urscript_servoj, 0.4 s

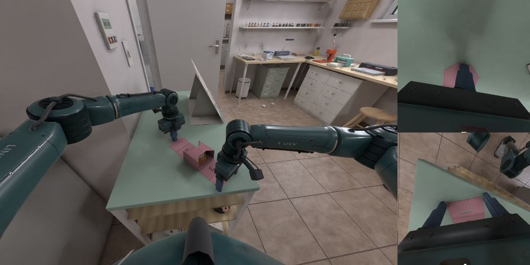R joints 82 36 -92 116 -99 87 -146, 379 -102 12, 0 0 -100, -72 70 0, 86. L joints 92 15 -105 56 100 -78 -95, 593 116 15, 0 0 -100, 71 -70 0, 0. Torso joints 281. Base. Head 0 39. Camera 114 0 440, 78 0 -63, 0 -100 0
servoj([1.4308, 0.6263, -1.6023, 2.0241, -1.7221, 1.5188, -2.5397]) # right
rq_move(55) # right
servoj([1.6004, 0.2622, -1.8403, 0.9814, 1.7413, -1.3660, -1.6519]) # left
rq_move(255) # left
set_torso([0.281])
set_base([0.000, 0.000, 0.0000])
set_head([-0.0016, 0.6803])

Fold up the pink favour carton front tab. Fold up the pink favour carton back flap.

servoj([1.4280, 0.6262, -1.6047, 2.0210, -1.7257, 1.5157, -2.5391]) # right
rq_move(66) # right
servoj([1.5982, 0.2657, -1.8390, 1.0364, 1.7294, -1.3576, -1.6003]) # left
set_base([0.000, 0.000, 0.0004])
set_head([0.0001, 0.6808])
